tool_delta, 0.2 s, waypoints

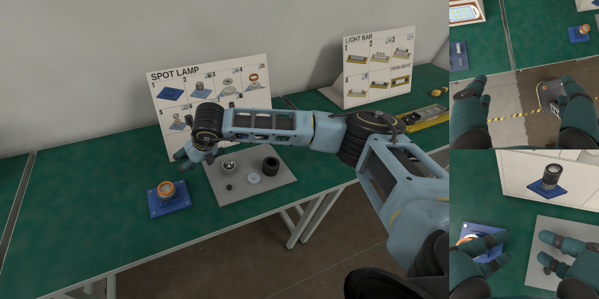R -81 491 430, -22 91 34, 85 1 53, 37, tips 19 -27 111, 19 27 111, -19 27 111, -19 -27 111. L -458 259 -4, -4 91 42, 98 -3 17, 112, tips 19 66 131, 19 -66 131, -19 -66 131, -19 66 131. Base. Head -23 46. Camera 581, 0 72 69, 100 0 0

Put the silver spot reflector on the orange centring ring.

R497562501498499502501t500500500i500500500m500500500r500500499 L500500500500500500500 B500500500
